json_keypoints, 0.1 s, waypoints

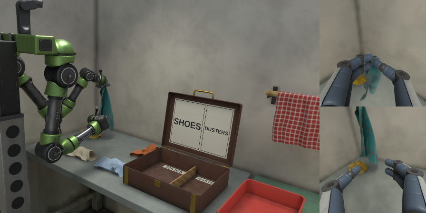R 487 -51 1018, 83 52 -17, 53 -85 -1, 56, tips 0 -37 145, 12 36 147, -12 36 147. L 641 85 1199, 70 54 -46, 61 -79 0, 0, tips 0 7 143, 12 -8 145, -12 -8 145. Base. Camera -730 -1378 1532, 80 56 -23, 58 -81 5
{"right": {"points": [386.5, -114.3, 1037.5, 466.6, -19.3, 1017.9, 506.7, -83.3, 1017.2], "thumb": [0.0, -37.0, 145.2], "index": [11.5, 35.6, 146.9], "middle": [-11.5, 35.7, 146.7]}, "left": {"points": [557.1, 19.8, 1253.4, 647.6, 77.2, 1198.6, 635.4, 93.0, 1198.6], "thumb": [0.0, 7.5, 142.6], "index": [11.5, -8.3, 145.0], "middle": [-11.5, -7.7, 144.8]}, "base": [0.0, 0.0, 0.000]}

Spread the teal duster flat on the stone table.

{"right": {"points": [390.8, -101.3, 1035.1, 470.7, -6.2, 1015.5, 510.8, -69.6, 1014.9], "thumb": [0.0, -37.3, 145.2], "index": [11.5, 36.0, 146.9], "middle": [-11.5, 35.6, 146.7]}, "left": {"points": [567.3, 13.3, 1253.9, 653.7, 76.9, 1199.2, 640.3, 91.9, 1199.2], "thumb": [0.0, 0.7, 139.5], "index": [11.5, -2.5, 142.8], "middle": [-11.5, -2.4, 142.5]}, "base": [-0.3, 0.0, 0.000]}
